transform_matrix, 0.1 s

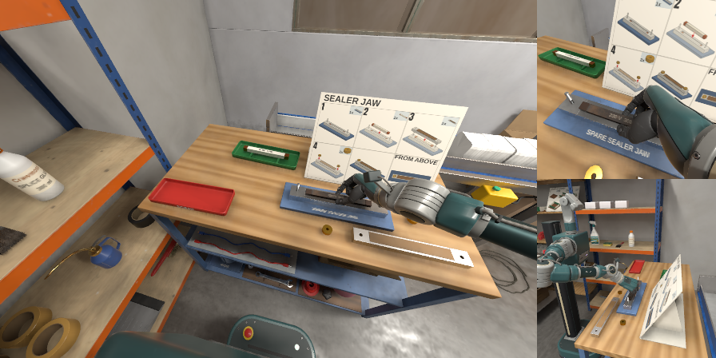R 501 -132 60, 2 50 -86, 100 -3 1, 8, tips 15 28 125, 16 60 125, 6 44 72, -10 40 64, -21 39 57. Base. Camera 129 12 519, 65 14 -75, 21 -98 0
matrix: 0.022 1.000 0.019 0.501 0.864 -0.029 0.502 -0.132 0.503 0.005 -0.864 0.060; gripper: 0.008; thumb: 0.015 0.028 0.125; index: 0.016 0.060 0.125; middle: 0.006 0.044 0.072; ring: -0.010 0.040 0.064; little: -0.021 0.039 0.057
base: 0.000 0.000 0.000

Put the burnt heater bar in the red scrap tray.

matrix: 0.022 1.000 0.019 0.502 0.864 -0.029 0.502 -0.132 0.502 0.006 -0.865 0.060; gripper: 0.000; thumb: 0.017 0.047 0.119; index: 0.018 0.047 0.120; middle: 0.006 0.044 0.069; ring: -0.010 0.040 0.061; little: -0.020 0.040 0.055
